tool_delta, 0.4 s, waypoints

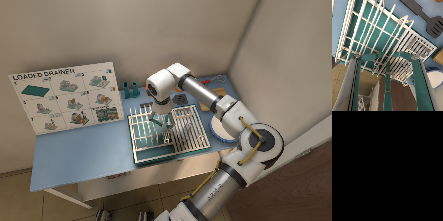R 32 810 441, 10 100 1, 97 -10 23, 19, tips 0 -16 199, 13 8 199, -13 8 200. Base. Camera 899, 4 84 54, 100 -5 0

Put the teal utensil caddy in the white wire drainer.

R500499493511500500522t500489500i510506500m490505500 B500500500
